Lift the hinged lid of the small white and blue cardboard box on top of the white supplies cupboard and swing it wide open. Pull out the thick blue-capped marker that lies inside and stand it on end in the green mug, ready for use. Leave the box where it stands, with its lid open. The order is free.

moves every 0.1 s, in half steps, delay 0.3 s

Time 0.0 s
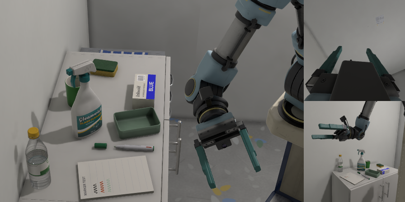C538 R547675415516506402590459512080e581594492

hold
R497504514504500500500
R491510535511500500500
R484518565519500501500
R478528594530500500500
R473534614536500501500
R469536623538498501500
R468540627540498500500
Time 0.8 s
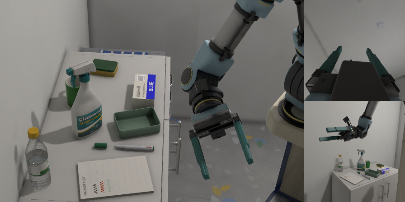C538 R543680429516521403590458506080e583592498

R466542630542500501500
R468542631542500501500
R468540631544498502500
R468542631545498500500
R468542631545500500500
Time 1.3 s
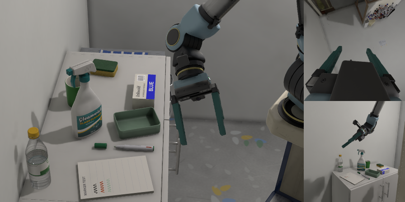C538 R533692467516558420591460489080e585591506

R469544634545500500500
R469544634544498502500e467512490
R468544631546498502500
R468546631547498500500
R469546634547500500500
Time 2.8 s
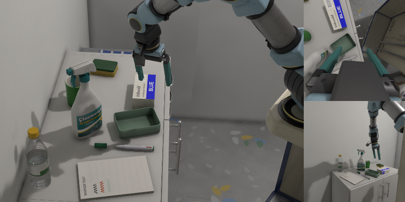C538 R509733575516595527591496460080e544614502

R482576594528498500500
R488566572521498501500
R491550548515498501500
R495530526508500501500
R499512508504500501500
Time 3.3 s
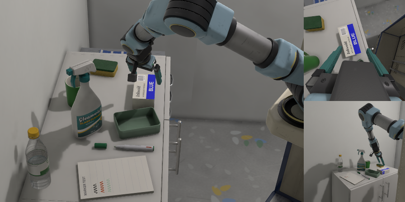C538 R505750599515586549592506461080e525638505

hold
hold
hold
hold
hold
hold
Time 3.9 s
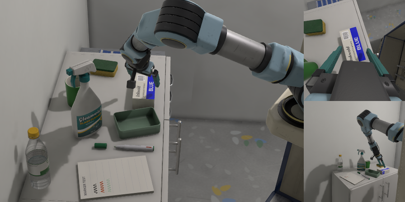C538 R504754602514584552592508462080e522643506

hold
R504504517
R508510537
R511518557
R510522566
R509526557
R505528538
R502530518
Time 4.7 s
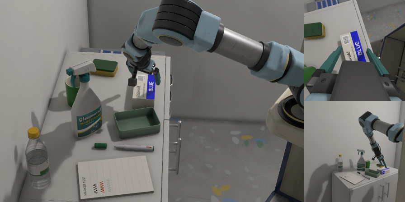C538 R506758613515584552592508461080e520646516

R500528504
R500522500
R503522499
R503522499
R503520499497500497495
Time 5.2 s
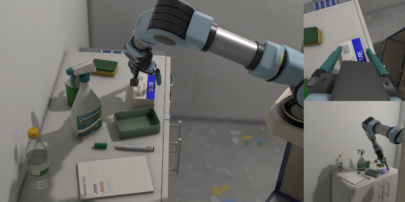C538 R506765619513584553592510461080e518651522

hold
R508520496494500493495
R508520496
R508520496495500492495
hold
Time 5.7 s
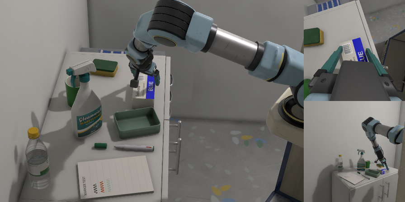C538 R505765619511583554592513462074e518651522

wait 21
R508520495
hold
hold
hold
hold
hold
hold
hold
hold
hold
hold
hold
hold
hold
hold
hold
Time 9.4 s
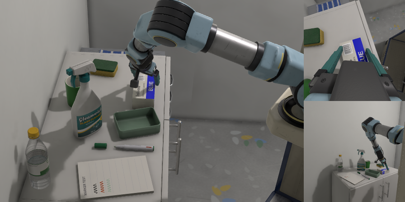C538 R505765619511583555592513462074e518652521

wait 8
R510520495495500490500
R510518495494500487500
R510516495493500485500
R512516496492500482500
R512514496492500480500
R512514496493502478500
R512514496494502476500
R512512496495500474500
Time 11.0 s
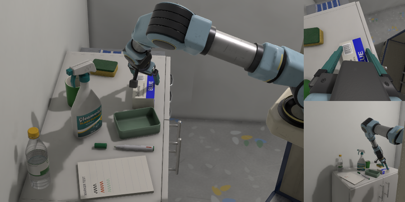C538 R505764619516582554592507462074e517654520

R510508495493500474500
R508506496493502472500
R508506496495502474500
R506506496495500479500
R508508496
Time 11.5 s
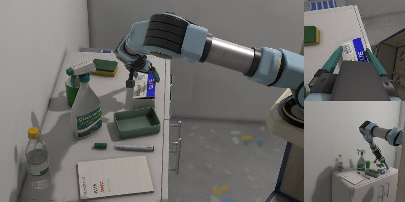C538 R505763619529580553592493462074e515661517

hold
hold
hold
hold
hold
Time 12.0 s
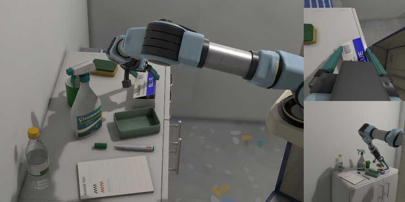C538 R506761619536577553591484462074e514663517

hold
hold
hold
hold
hold
hold
hold
hold
hold
hold
R505510498
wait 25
R505502498495502496507
R505496498495500496510
R505496498496492499504
R503498497497482503500
R503500499493468506500
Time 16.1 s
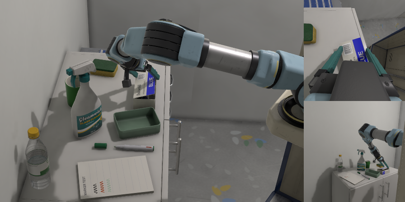C538 R506761619537577552591482462072e514663517

R503500499492456510500
R501502496491452512500
R498502495493450514500
R500502496493452514500
R500502496493456512497
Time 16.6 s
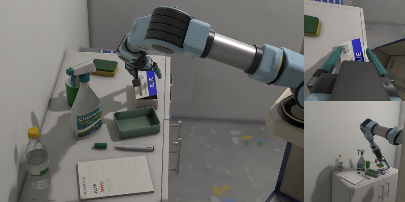C538 R506761619517581556599487489077e519648520

R497500497495464509500
R499500497495476507500
R498504499497488503500
R496506500
R496510499
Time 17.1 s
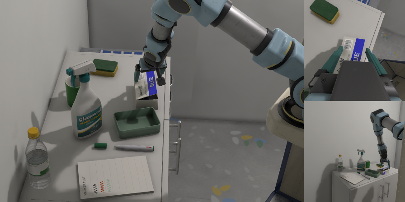C538 R505762617485585551595498531074e531633538

R498510499500500500497
R500508500
hold
R504504500500502489497
R503500499498502478500
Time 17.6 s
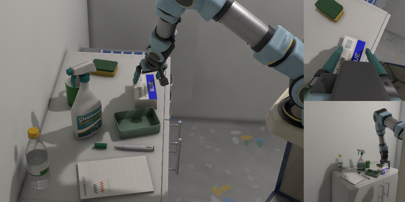C538 R504763617483585551594499533071e531634540

R500498500499500470497
R500496500499500463500
R498494499498500459500
R498494499499500457500
R497496501501502458500
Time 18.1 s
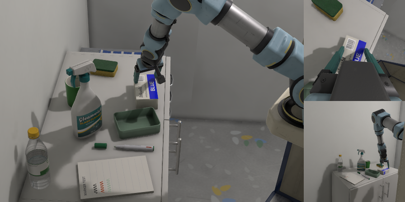C538 R504762617497587550593485533065e527637533

R496496500500502460500
R497498501500500466500
R500502500502500473500
R500504500502500484500
hold
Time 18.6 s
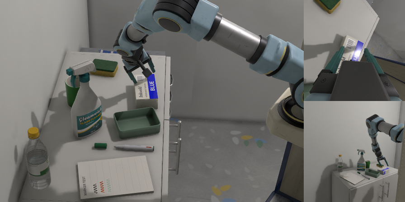C538 R502759617528583548582453533064e520648529

hold
hold
hold
hold
hold
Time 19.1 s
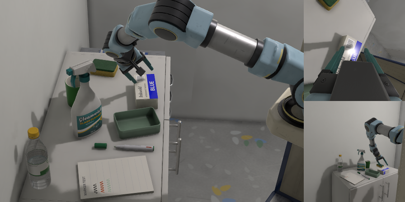C538 R502759617535580549578446533064e519651528

R504498500
R504490500500502500516
R504484500502506505500
R506478500506514513500
R507482494508522524500
R507490488510528531500
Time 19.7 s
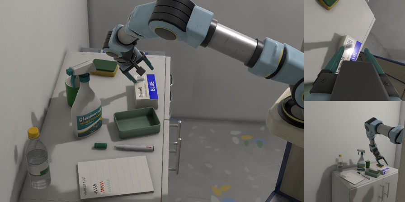C538 R502757617534580549579447531075e520650528

R509496482510530536500
R510498480511532538500
R510498480513534539500
R507498481513532539500
R509500482512530536500
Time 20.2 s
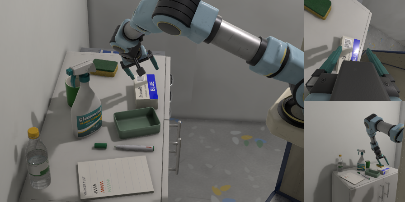C538 R504755614523584549596472504080e522643522

R510498485509530533500
R507498486507522526500
R505498491504514517500
R501500496504508508500
R502500501501502503500
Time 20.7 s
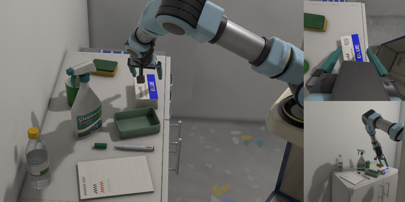C538 R506755610510584553597503477080e524639515

hold
hold
R500508517
R499518538
R498528544
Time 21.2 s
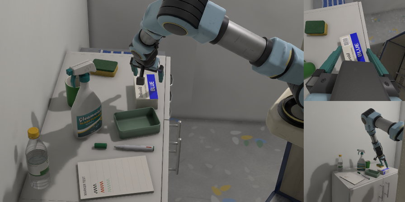C538 R506755609508584554596509473080e524639514

R498532540
R499534525
R499530508
R498526499
R501520498
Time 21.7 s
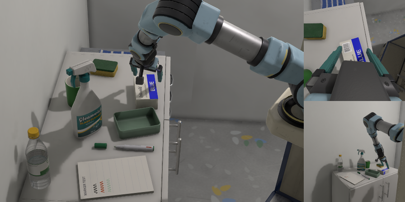C538 R506762618508584554596509473080e521646524

R503520497
R505520498497500497495
hold
hold
R508518496496500492495
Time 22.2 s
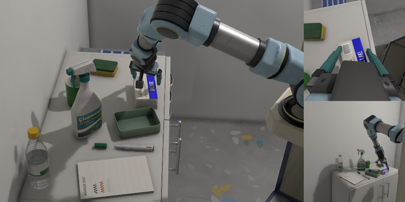C538 R505765619506583555596512473080e520647524

hold
R508518496495500492500
hold
hold
hold
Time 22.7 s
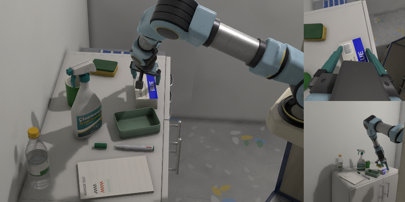C538 R505765619505583556595513473075e520647524

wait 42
R510518497495500490500
R510516497496500488500
R511514498496500483500
R512514496496500482500
R512514496495502479500
R512512496496502477500
